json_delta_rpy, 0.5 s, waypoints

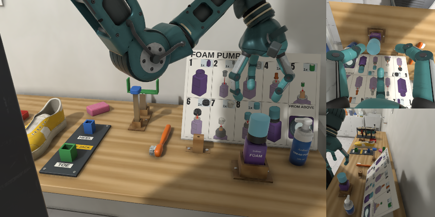R 363 -344 245, 1 -1 -100, 38 92 0, 74, tips 0 -46 153, 39 22 153, -39 22 153. Base. Camera -249 -270 482, 88 21 -44, 23 -97 -1

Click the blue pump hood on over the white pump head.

{"arm": {"position": {"x": -8.4, "y": 10.9, "z": 15.6}, "rotation": {"roll": 0.4, "pitch": 0.3, "yaw": 0.0}, "grip": 0.51, "thumb": {"thumb_x": 0.0, "thumb_y": 0.0, "thumb_z": -0.1}, "index": {"index_x": 1.1, "index_y": 0.5, "index_z": 0.0}, "middle": {"middle_x": -0.9, "middle_y": 0.8, "middle_z": -0.1}}}
